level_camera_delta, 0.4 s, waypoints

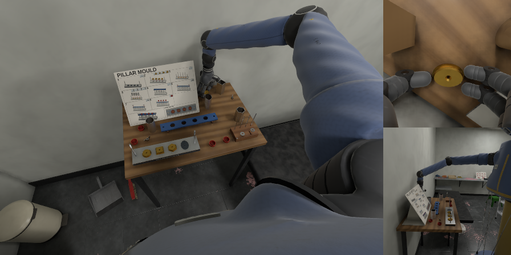R 94 774 858, 0 100 1, -60 1 -80, 48, tips 0 -36 158, 15 34 160, -15 34 160. Head -22 53. Camera 783, 0 81 59, 100 0 0

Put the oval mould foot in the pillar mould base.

R500500500500500500489t500507500i500493500m500493500
